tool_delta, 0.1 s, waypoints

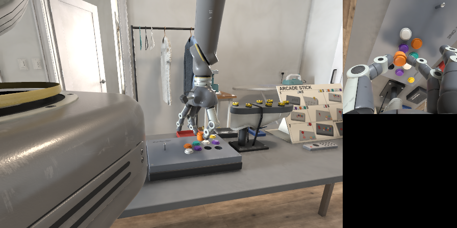R 108 242 610, -1 100 0, -59 0 81, 28, tips 0 -27 175, 30 94 177, 0 24 177, -30 96 176. Base. Camera 377, 0 27 96, 100 2 0

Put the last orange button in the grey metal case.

R468494518501499501485t500510497i500500500m500484495r500500500 B501500500
